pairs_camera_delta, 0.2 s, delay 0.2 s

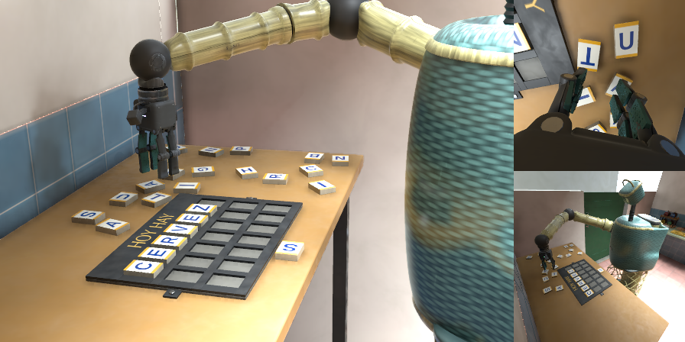R -214 -11 1483, 3 95 31, -72 -19 67, 52. Base. Camera 508, -3 -95 -31

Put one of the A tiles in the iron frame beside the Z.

position x=-26 y=+6 z=+38 rotation rx=+0.7 ry=+6.9 rz=+2.4 | base forward=+0 left=+0 turn_left=+0.0
